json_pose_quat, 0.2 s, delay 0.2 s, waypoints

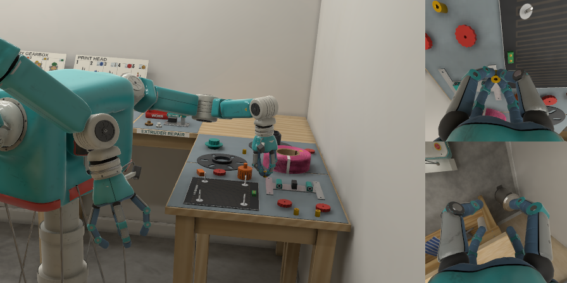R 393 -301 1014, 31 -1 -95, 61 -76 21, 62, tips 0 -38 123, 38 0 123, 0 38 123, -38 0 123. L 489 403 949, 10 4 -99, -59 -80 -9, 9, tips 0 10 122, 11 0 123, 0 -12 123, -11 0 123. Base. Camera 851 -1053 1471, -34 90 -28, 93 37 6
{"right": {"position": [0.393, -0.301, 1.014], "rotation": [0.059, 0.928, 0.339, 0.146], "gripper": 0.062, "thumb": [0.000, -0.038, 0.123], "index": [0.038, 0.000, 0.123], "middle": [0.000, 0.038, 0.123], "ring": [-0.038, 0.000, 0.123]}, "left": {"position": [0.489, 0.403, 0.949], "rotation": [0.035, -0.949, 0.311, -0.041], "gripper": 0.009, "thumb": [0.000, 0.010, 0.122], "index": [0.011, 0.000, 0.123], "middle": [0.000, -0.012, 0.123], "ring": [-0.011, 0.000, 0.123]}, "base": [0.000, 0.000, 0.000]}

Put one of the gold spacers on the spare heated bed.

{"right": {"position": [0.392, -0.301, 1.015], "rotation": [0.060, 0.927, 0.339, 0.146]}, "left": {"position": [0.420, 0.451, 0.949], "rotation": [0.039, -0.949, 0.311, -0.045], "gripper": 0.000, "thumb": [0.000, -0.004, 0.113], "index": [-0.012, 0.000, 0.107], "middle": [0.000, 0.010, 0.108], "ring": [0.012, 0.000, 0.107]}, "base": [0.000, 0.000, 0.001]}
